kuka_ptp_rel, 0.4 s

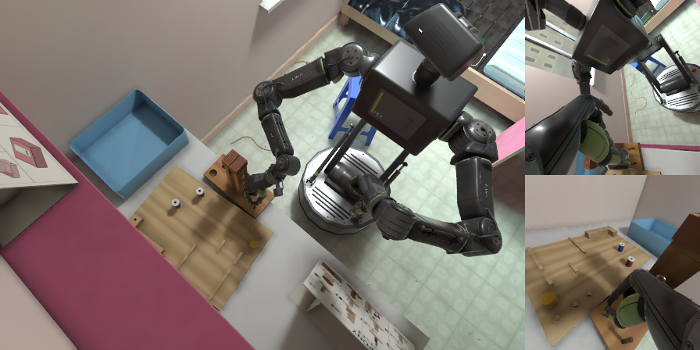R joints 56 38 -66 103 23 -93 119, 565 -195 95, 32 23 -92, 55 -84 -2, 0, tips 15 36 124, 16 55 125, 6 45 63, -10 42 56, -22 42 51. L joints 98 29 -66 82 133 -102 -92, 422 67 380, 16 -31 -94, 90 44 1, 46, tips 15 -5 124, 15 -88 125, 7 -43 74, -10 -40 66, -21 -39 59. Torso joints 406. Base. Camera 806 50 1261, -27 -23 -93, -67 75 1

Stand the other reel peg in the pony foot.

R: PTP_REL {A1 -0.48, A2 -0.18, A3 -0.37, A4 -0.56, A5 -0.59, A6 0.34, A7 -0.04}
R: GRIP(0.1)
L: GRIP(46.0)
